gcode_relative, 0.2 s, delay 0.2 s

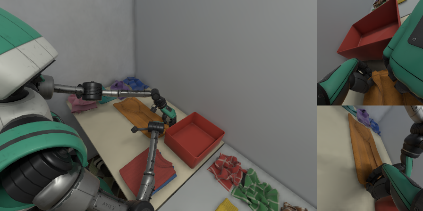R 511 -100 16, 12 -6 -99, 63 78 3, 1, tips 16 42 121, 21 57 124, 4 60 124, -12 58 122, -28 60 110. L 630 -81 17, -3 4 -100, -57 82 4, 1, tips 16 -42 121, 21 -58 124, 4 -59 124, -12 -57 122, -28 -59 110. Base. Camera 110 -499 707, 55 54 -63, 74 -67 8

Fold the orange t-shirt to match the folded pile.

T1 G91 G1 X0.5 Y0.2 Z-0.1 A0.0 B0.0 C0.0 S0.0
T1 M100 (thumb) 0.0 1.3 -0.6
T1 M100 (index) 0.1 -0.9 -0.3
T1 M100 (middle) 0.0 -1.3 -0.7
T2 G91 G1 X0.1 Y0.9 Z0.0 A0.0 B0.0 C0.0 S0.4
T2 M100 (thumb) 0.1 -1.2 -0.2
T2 M100 (index) -0.3 1.4 -0.1
T2 M100 (ring) 0.0 1.2 0.0
T2 M100 (little) -0.1 1.3 0.0
